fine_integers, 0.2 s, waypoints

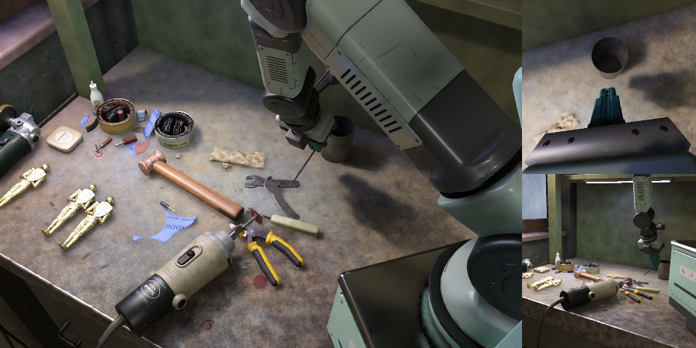R 451 8 85, 23 -39 -89, -78 -62 8, 2. Camera -171 320 802, 61 -19 -77, -28 -96 2
45122,808,8518,25530,-11958,5533,242

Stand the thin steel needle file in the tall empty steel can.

45059,449,11964,23091,-12298,7219,0
